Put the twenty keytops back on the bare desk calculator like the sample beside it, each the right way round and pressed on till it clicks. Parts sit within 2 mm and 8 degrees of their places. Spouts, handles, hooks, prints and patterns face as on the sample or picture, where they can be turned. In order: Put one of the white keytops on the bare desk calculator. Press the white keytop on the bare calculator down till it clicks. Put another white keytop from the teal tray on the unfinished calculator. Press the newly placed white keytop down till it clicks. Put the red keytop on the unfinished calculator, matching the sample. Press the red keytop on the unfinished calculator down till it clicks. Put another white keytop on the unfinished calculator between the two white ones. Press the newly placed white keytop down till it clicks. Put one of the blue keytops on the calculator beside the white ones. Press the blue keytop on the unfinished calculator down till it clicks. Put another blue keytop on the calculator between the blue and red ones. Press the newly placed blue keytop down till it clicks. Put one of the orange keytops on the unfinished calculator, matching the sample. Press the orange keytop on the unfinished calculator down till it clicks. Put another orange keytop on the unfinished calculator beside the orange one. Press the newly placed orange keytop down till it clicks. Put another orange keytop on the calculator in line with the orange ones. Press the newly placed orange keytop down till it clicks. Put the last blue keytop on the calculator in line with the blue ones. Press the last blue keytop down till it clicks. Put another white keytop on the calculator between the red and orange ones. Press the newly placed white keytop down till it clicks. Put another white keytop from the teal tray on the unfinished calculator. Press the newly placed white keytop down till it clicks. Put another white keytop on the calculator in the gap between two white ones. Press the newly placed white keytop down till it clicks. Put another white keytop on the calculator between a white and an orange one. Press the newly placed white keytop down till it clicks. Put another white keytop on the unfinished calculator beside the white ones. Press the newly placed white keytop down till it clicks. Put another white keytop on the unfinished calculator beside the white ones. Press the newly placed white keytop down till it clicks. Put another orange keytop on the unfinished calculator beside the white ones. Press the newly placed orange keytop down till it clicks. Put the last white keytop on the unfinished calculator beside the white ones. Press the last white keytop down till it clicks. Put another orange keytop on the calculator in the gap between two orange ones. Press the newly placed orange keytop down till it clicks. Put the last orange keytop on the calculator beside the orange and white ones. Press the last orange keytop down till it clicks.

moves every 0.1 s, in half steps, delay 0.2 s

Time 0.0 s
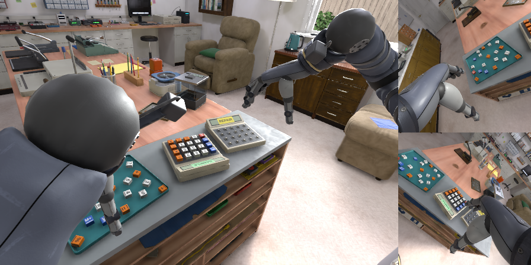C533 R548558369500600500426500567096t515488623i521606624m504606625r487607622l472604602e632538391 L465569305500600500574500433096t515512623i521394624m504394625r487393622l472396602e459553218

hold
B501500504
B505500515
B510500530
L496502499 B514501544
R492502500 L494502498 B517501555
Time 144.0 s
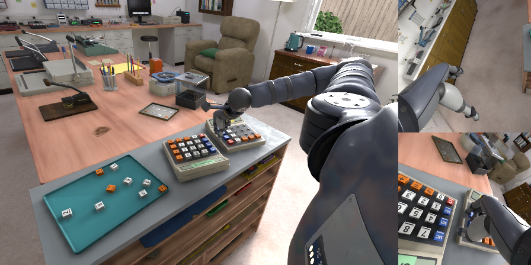C533 R521614419500600500482500598012t515528624i515567625m506544574r490540566l479539559e606542398 L437559245500600500598500480096t515512623i521394624m504394625r487393622l472396602e475544167

R418500446500516500500
R418500446500518500500
R417500445500518500500
R417500445500518500500
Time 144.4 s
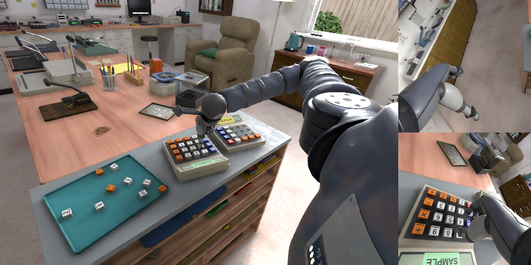C533 R505614409500600500494500600014t515527624i515568625m506544574r490540566l479539559e582545408 L437559245500600500598500480096t515512623i521394624m504394625r487393622l472396602e475544167

R418500446500518500500
R418500446500516500500
R419500444500516500500e381502486
R419502444498518499500
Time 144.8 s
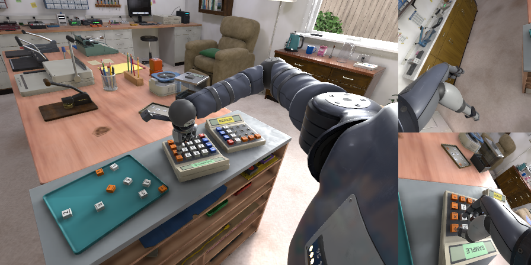C533 R487614397500600501507499600014t515527624i515568625m506544574r490540566l479539559e555548409 L437559245500600500598500480096t515512623i521394624m504394625r487393622l472396602e475544167

R418500446500518500500
R418502446500518500500
R418506446500516500500
R418512446500516500500
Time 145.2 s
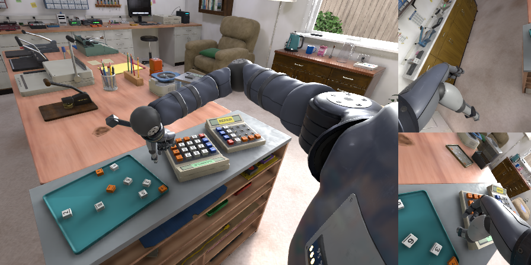C533 R467614384500600500522500598014t515527624i515568625m506544574r490540566l479539559e530549403 L437559245500600500598500480096t515512623i521394624m504394625r487393622l472396602e475543167

R422516447500516500500
R443516460500514500500
R465514477499512502500e463506470
R484508491
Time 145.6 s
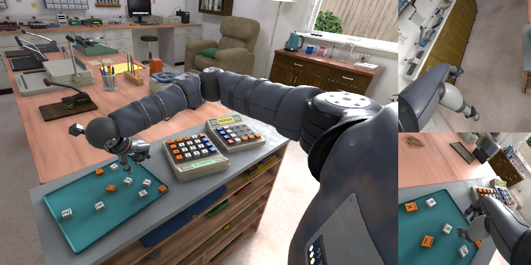C533 R453617374501600500533499594014t515527624i515568625m506544574r490540566l479539559e512553391 L436560245500600500598500480096t515512623i521394624m504394625r487393622l472396602e475543167

hold
R500500500500500500500
hold
hold
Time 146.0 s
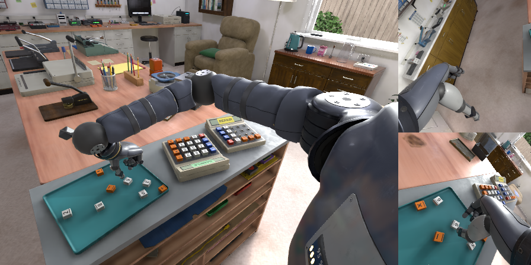C533 R451618373500600500535500594014t515527624i515568625m506544574r490540566l479539559e509553389 L437559245500600500598500480096t515512623i521394624m504394625r487393622l472396602e475543167

R502512501
R502526501
R499534502
R499536502
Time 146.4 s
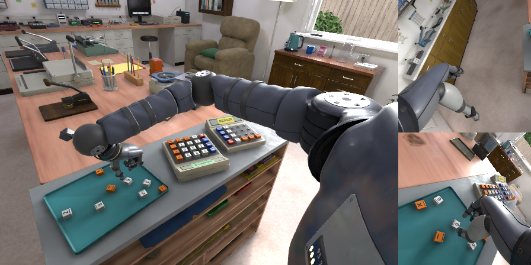C533 R452621373500600500535500594014t515527624i515568625m506544574r490540566l479539559e509554389 L437559245500600500598500480096t515512623i521394624m504394625r487393622l472396602e475543167

R500530500
R501520498t500503500i500497500
R500510500t500504500i500496500
R500504500t500504500
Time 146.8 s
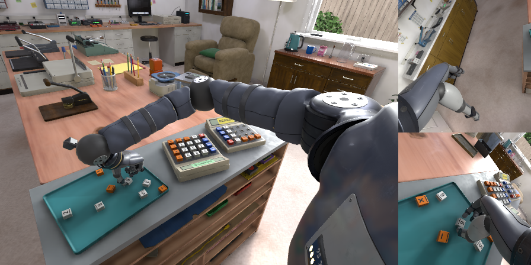C533 R451628373500600500535500594012t515528624i515567625m506544574r490540566l479539559e509558388 L437559245500600500598500480096t515512623i521394624m504394625r487393622l472396602e475543167

Rt500504500i500496500
Ri500496500
R500496500t500501500i500499500
R500490500500498500500t500506498i501494498m500500499r500500498l500500499
R500478500500490500500t501511496i502489496m500500497r500500497l500500497
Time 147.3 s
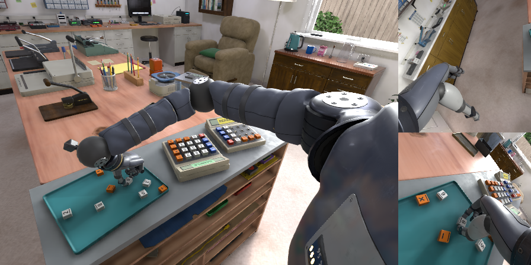C533 R451628373500600500535500594008t515531624i515564626m506544574r490540566l479539559e509558388 L437559245500600500598500480096t515512623i521394624m504394625r487393622l472396602e475543167

R502466501500480500500t501513496i502487496l501500497
R510456507500472500500m500500497r500500497
R522452515500466500500m500500497r500500497l501501497e541462538
R541458529500462500500t502513496m500500497
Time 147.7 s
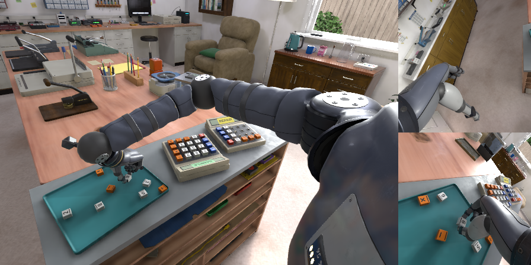C533 R452621374500600500522500598006t515532624i516562625m506544571r490540563l479539557e512554391 L437559245500600500598500480096t515512623i521394624m504394625r487393622l472396602e475543167

R558468543500462500500m500500497r500500497
R566484550500462500500m500500497r500500497l500500498
R568494550500462500500
R569500548498462499500m500500497r500501497l500500498
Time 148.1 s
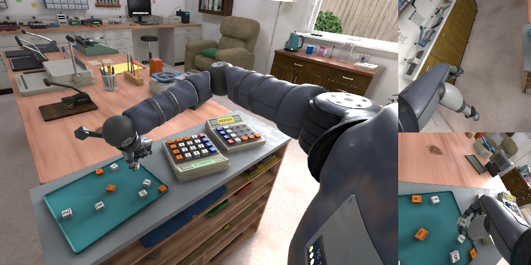C533 R463614382500600500493500600006t515532624i515562625m506544568r490540560l479540554e529548402 L437559245500600500598500480096t515512623i521394624m504394625r487393622l472396602e475544167

R567500548498462499500
R567500548500462500500m500500497l500501499
R567500548502464501500
R569500548500464500500m500501498r500501499
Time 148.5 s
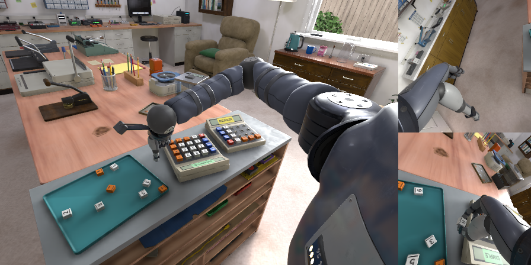C533 R478614393500600500465500594006t515532624i515562625m506544565r490541557l479540552e555546409 L437559245500600500598500480096t515512623i521394624m504394625r487393622l472396602e475544167

R566500550500462500500
R566498550500462500500l500501499
R567498548500462500500r499501499
R567500548500462500500e614492464
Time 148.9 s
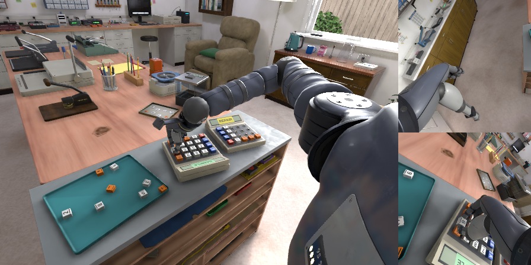C533 R492614403500600500441500580007t515532624i515562625m506545563r490542557l478541551e582545408 L437559245500600500598500480096t515512623i521394624m504394625r487393622l472396602e475544167

R569502548500462500500e603494458
R566500550500462500500e587488456
R566500550500462500500e569476459
R567502548500460500500e555470463
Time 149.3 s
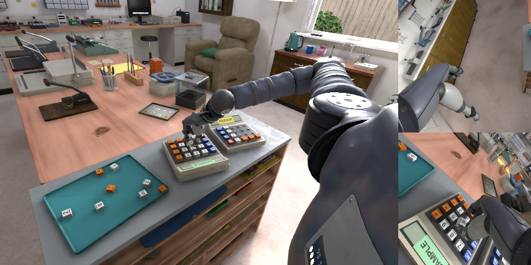C533 R505614412500600500423500563007t515532624i515562625m506545563r490542556l478542551e604543399 L437559245500600500598500480096t515512623i521394624m504394625r487393622l472396602e475543167

R567500548500460500500e541466469
R562498549500464500500e533474475
R561498548500466500500e527502479
R563500547500464500500e527532479
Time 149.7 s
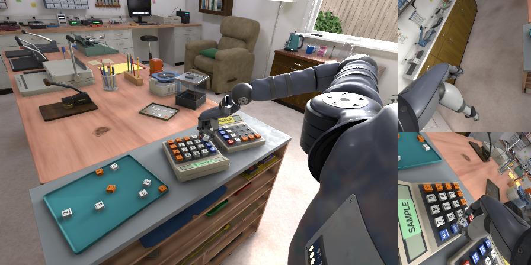C533 R521614424500600500407500536007t515532624i515562625m506545563r490542556l478542551e614536392 L437559245500600500598500480096t515512623i521394624m504394625r487393622l472396602e475543167

R565500547500460500500e527546479
R566500545500460500500
R565498547500460500500
R567500548500460500500
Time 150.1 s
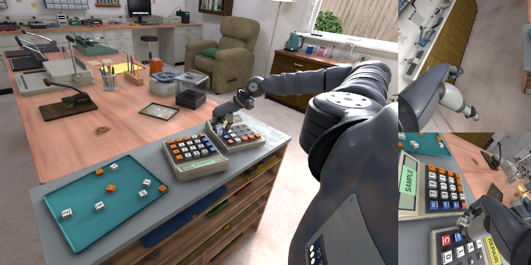C533 R534614434500600500401500513007t515532624i515562625m506545563r490542556l478542551e619544388 L437559245500600500598500480096t515512623i521394624m504394625r487393622l472396602e475544167

R567500548500460500500
R565500547501460498500
R563500547501462498500
R551500537500466500500
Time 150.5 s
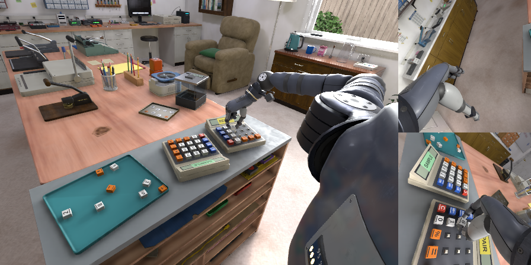C533 R548614444499600500401499484007t515532624i515562625m506545563r490542556l478542551e617550390 L437559245500600500598500480096t515512623i521394624m504394625r487393622l472396602e475544167

R534500525500472500500
R515500513501484498500
hold
hold
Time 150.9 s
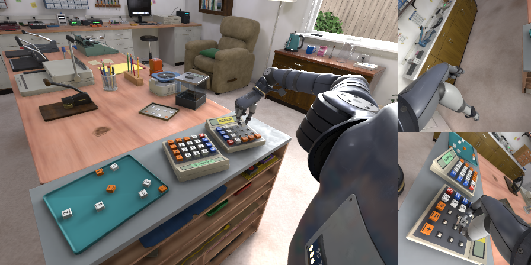C533 R558614451499600500408499462007t515532624i515562625m506545563r490542556l478542551e611551394 L437559245500600500598500480096t515512623i521394624m504394625r487393622l472396602e475544167

hold
R502512501502498501500t500512497i502487496r500501500
R502524501
R502526501500498500500
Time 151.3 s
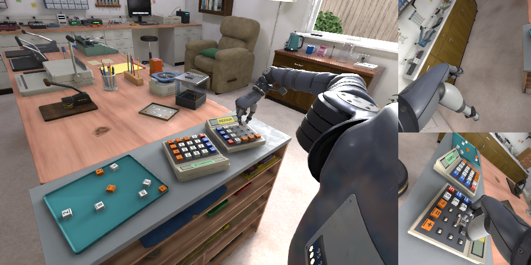C533 R558614451500600500408500461007t515532624i515562625m506545563r490542556l478542551e611552394 L437559245500600500598500480096t515512623i521394624m504394625r487393622l472396602e475544167

R502524501
R500520500
R498514499t501510497i501491497
R500510500t500503499i500497499
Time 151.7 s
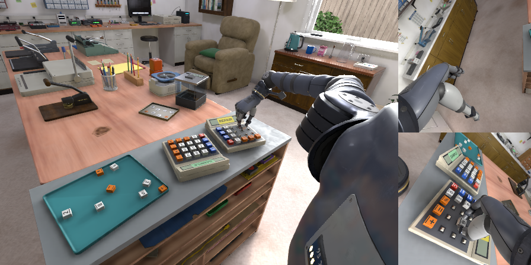C533 R558620451500600500408500460007t514532624i515562625m506545563r490543556l478542551e609553395 L437559245500600500598500480096t515512623i521394624m504394625r487393622l472396602e475544167

Rt500499500i500501500
Rt500497500i500502500
R500498500t500497500i500502500
R500490500
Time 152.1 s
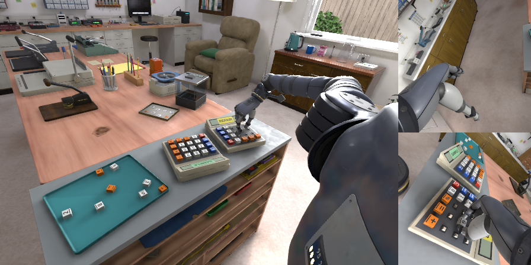C533 R558621451500600500408500460009t514531624i515564625m506545563r490543556l478542551e609553395 L437559245500600500598500480096t515512623i521394624m504394625r487393622l472396602e475544167

R498480499i500501500
R490478497498500506500t500498500m500500502r500500503l500499501
R481480494495500511500t501495500i500504500m500499507r500498506l501498505
R473486492494500513500t501487500i500512500m500499508r500499504l500498504
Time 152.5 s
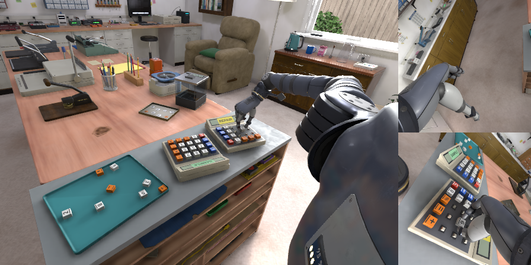C533 R558619451499600500408500460012t514528624i515566625m506545563r490543556l478542551e610553395 L437559245500600500598500480096t515512623i521394624m504394625r487393622l472396602e475544167

R470492489494500513500m500500505r500498505l501499506
R476496490495500509500i500508500m500501503r500499504
R483500493498500506500m500500504r500498503l501500504
R493510496m500499504r500500502
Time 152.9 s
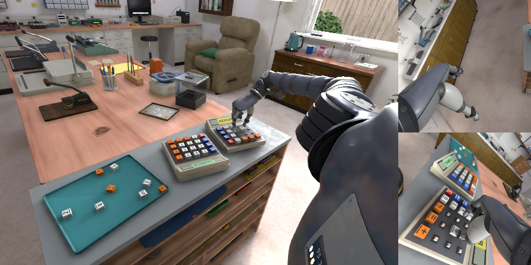C533 R552616449490599496409489460028t515517624i515576625m506544570r490541562l478539556e609554395 L437559245500600500598500480096t515512623i521394624m504394625r487393622l472396602e475544167

R499522497r500500502
R500528500
R502536501
R501540503
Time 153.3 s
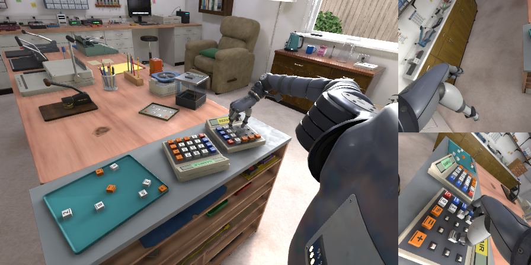C533 R550618448489599496409488460031t515514624i515578625m506543574r490540565l479539559e609555395 L437559245500600500598500480096t515512623i521394624m504394625r487393622l472396602e475543167

Rt500501501
R503524503t500502502
R503508503497500501500t499504502i500496500
R502492501500500492500t500511501i500489500
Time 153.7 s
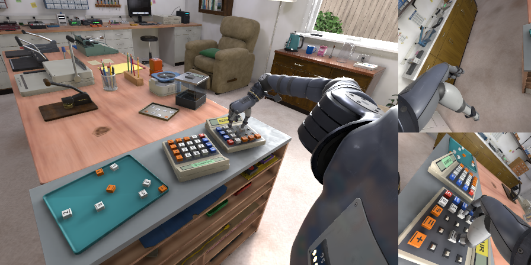C533 R550618448491600497409491460031t516515623i515578625m506543574r490540566l479539559e608555396 L437560244500600500598500480096t515512623i521394624m504394625r487393622l472396602e475544167

R497478497507498485500t499501500i500499500
R487474488505490489500t500506499i500494499m500500499r500500499l500500499
R479480475503480497500t500511498i501489498m500500497r500500497l500500497
R460492458500470500500t500504500i500496500m500500501r500500501l500500501
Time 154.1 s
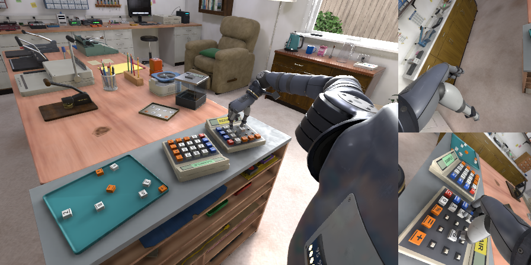C533 R550615448499600500409499459022t515520624i515572625m506543574r490540566l479539559e609551396 L437559245500600500598500480096t515512623i521394624m504394625r487393622l472396602e475544167

R442500442500464500500t500502501i500499501m500500501r500500501
R435502432500462500500t500500501i500500501l500500502
R434498429500462500500t501507498i501492498m500500498r500500498l500500498
R434498429500462500500t500503499i500498499m500501500r500499500l501500500
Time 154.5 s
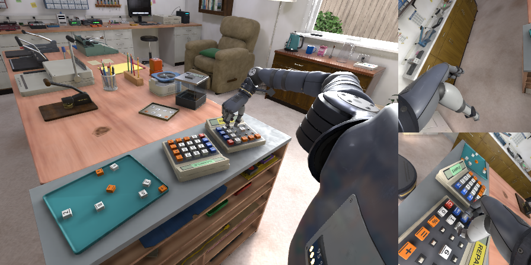C533 R540614438500600501421500439015t515526624i515568625m506543574r490540566l479539560e606550398 L437559245500600500598500480096t515512623i521394624m504394625r487393622l472396602e475544167

R434500429500462500500t499499500i499503500m500500501r500500501
R435502432498462499500t499496501
R435500432498462499500i499503501
R433500431500462500500
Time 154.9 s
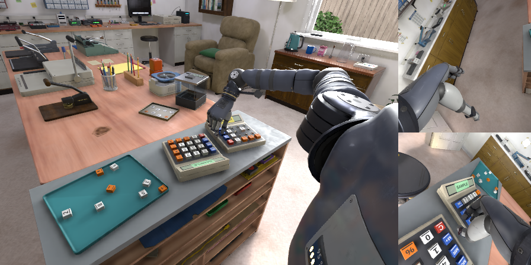C533 R526614423500600501441501419011t515529624i516566625m507544574r490540566l479539559e598549402 L437559245500600500598500480096t515512623i521394624m504394625r487393622l472396602e475544167

R434500429499462502500
R434500429499462502500
R433500431500462500500
R433500431500462500500
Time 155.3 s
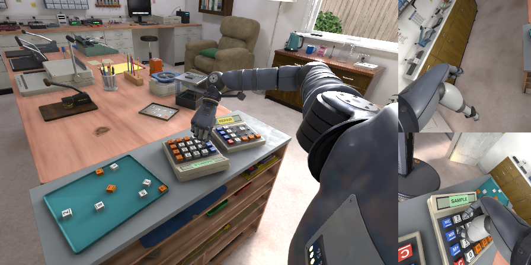C533 R510614406500600501471501404014t515527624i515567625m507543575r490540566l479539560e585546407 L437559245500600500598500480096t515512623i521394624m504394625r487393622l472396602e475544167

R433498431498462499500
R435498432498462499500
R435500432500462500500e405486504
R436500430499462502500
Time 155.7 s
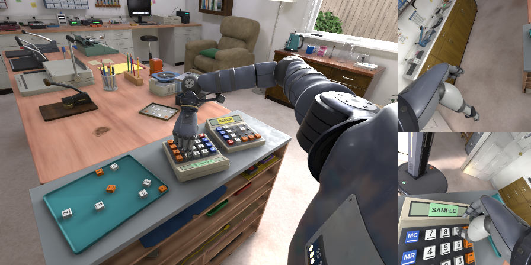C533 R495614391500600500499500400014t515527624i515567625m507543575r490540566l479539560e566544410 L437559245500600500598500480096t515512623i521394624m504394625r487393622l472396602e475544167

R434500429499462502500e397486487 Le499498497
R435504432500462500500e393490480
R433504433500462500500e396492472
R433510431500462500500
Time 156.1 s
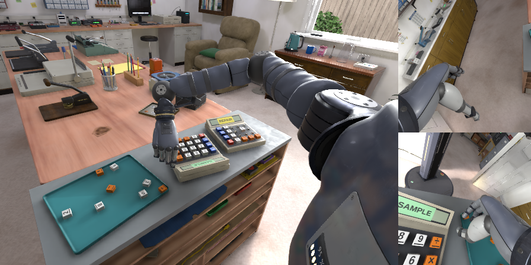C533 R483614378500600500525500403014t515527624i515567625m507543575r490540566l479539560e543542407 L437559245500600500598500480096t515512623i521394624m504394625r487393622l472396602e475543167

R437514432500462500500
R455518448500468500500
R472516470499476502500
R487508488499486502500
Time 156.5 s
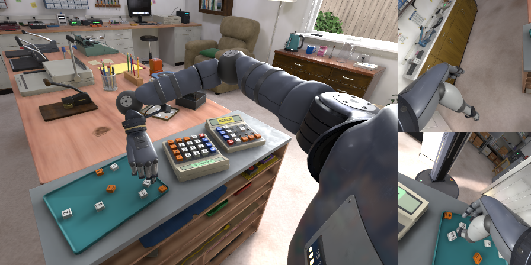C533 R468617362501600500553500415014t515527624i515567625m507543575r490540566l479539560e522543399 L436559245500600500598500480096t515512623i521394624m504394625r487393622l472396602e475544167

hold
hold
hold
R500512500500496500500
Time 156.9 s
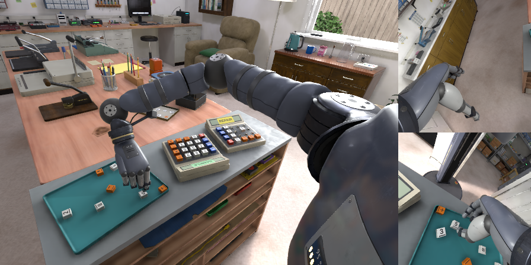C533 R466618361500600500558500419014t515527624i515567625m507543575r490540566l479539560e519544397 L437559245500600500598500480096t515512623i521394624m504394625r487393622l472396602e475544167

R500526500500492500500
R502536501500494500500e486508491
R500536500500496500500e492512493
R500528500e494510494
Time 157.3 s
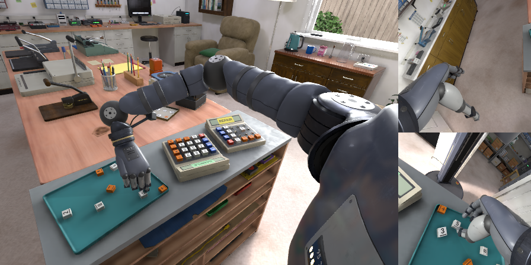C533 R466623361500600500561500421014t515527624i515567625m507543575r490540566l479539560e518545396 L437559245500600500598500480096t515512623i521394624m504394625r487393622l472396602e475544167

R502520501t500503500i500496500e495506496
R500510500t500504500i500495500e500506500
Rt500504500e500504500
Rt500504500i500495500
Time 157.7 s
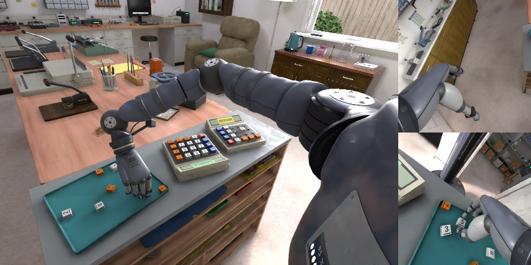C533 R467628361500600500562500422010t515529624i515565625m507543574r490540566l479539560e516548395 L437560245500600500598500480096t515512623i521394624m504394625r487393622l472396602e475544167

Rt500499500i500499500
R500498500t501504499i501494498m500500499r500500499l500500499
R500490500500502500500t501510497i502490496m500500497r500500497l500500497
R500478500500510500500t501515496i502487496
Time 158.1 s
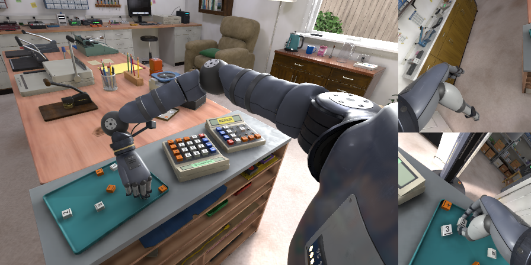C533 R467628361500600500562500421009t515529624i515563626m507543574r490540566l479539560e516547395 L437559245500600500598500480096t515512623i521394624m504394625r487393622l472396602e475544167

R502466501500520500500m500500497r500500497
R506456506500530500500m500500497r500500497l501500498
R511452512500536500500m500500497l501501498
R521456521500538500500t502513496i502487496m500500497r500500497l501501498
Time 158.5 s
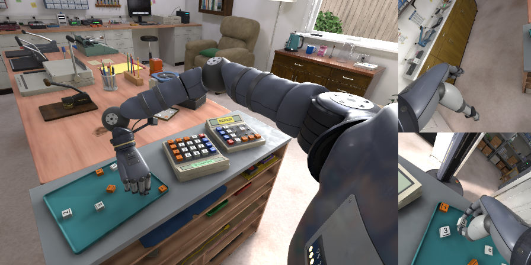C533 R467622361500600500553500415006t515531624i515562625m507543571r490540563l479539557e521544398 L437559245500600500598500480096t515512623i521394624m504394625r487393622l472396602e475544167

R532468531500540500500m500500497r500500497l500500498
R536484538500540500500
R536494538499538502500m500500497r500501497l500500498
R535500536500538500500e573498521
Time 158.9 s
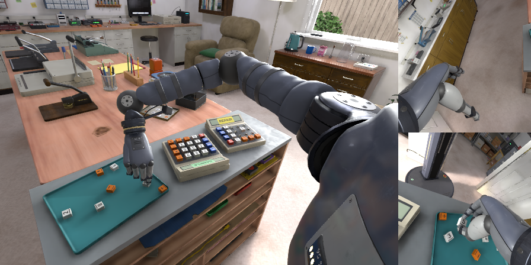C533 R472614366500600500527500404006t515531624i515562625m507544568r490540560l479540554e536542405 L437559245500600500598500480096t515512623i521394624m504394625r487393622l472396602e475544167

R535500536500538500500m500500497l500501498e572496516
R535500536500538500500
R537500537500538500500m500501498r499501499
R536500538500538500500
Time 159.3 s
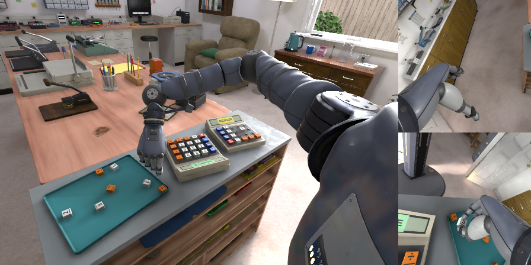C533 R479614374500600500498500400006t515531624i515562625m507544564r490541557l479541552e552542409 L437559245500600500598500480096t515512623i521394624m504394625r487393622l472396602e475544167

R536500538500538500500
R535500536500538500500r500501499l500501499
R535500536500540500500
R535500536500540500500
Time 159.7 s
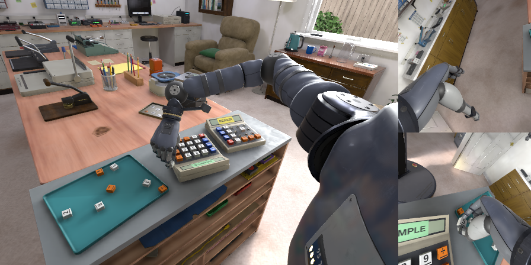C533 R487614383500600500469500405007t515531624i515562625m507545563r490542557l478541552e569544410 L437559245500600500598500480096t515512623i521394624m504394625r487393622l472396602e475544167

R537500537500538500500
R537500537500538500500
R534500538500538500500
R534498538500538500500
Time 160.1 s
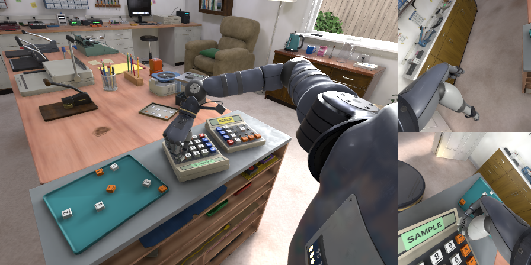C533 R495614391500600500443500418007t515531624i515562625m507545563r490542556l478542551e584547407 L437559245500600500598500480096t515512623i521394624m504394625r487393622l472396602e475544167

R537500537500538500500
R537500537500538500500e558512476
R535500536500538500500e554512475
R535500536500538500500
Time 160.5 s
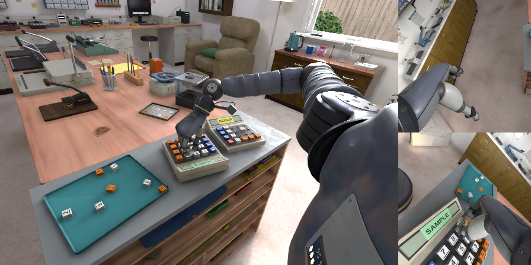C533 R503614399500600500422500438007t515531624i515562625m507545563r490542556l478542551e597548402 L437559245500600500598500480096t515512623i521394624m504394625r487393622l472396602e475544167

R535500536500538500500
R535500536500540500500
R535498536502540501500
R537500537501538498500
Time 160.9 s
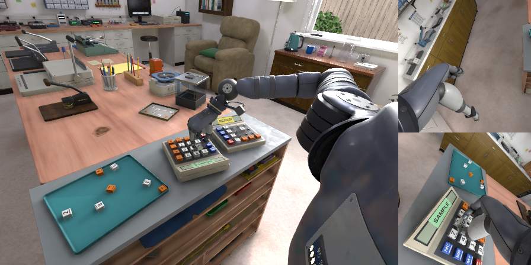C533 R511614408500600500406500467007t515531624i515562625m507545563r490542556l478542551e607549397 L437559245500600500598500480096t515512623i521394624m504394625r487393622l472396602e475543167

R536500538500538500500
R534500538500538500500e533500475
R535500536500538500500
R535500536500538500500
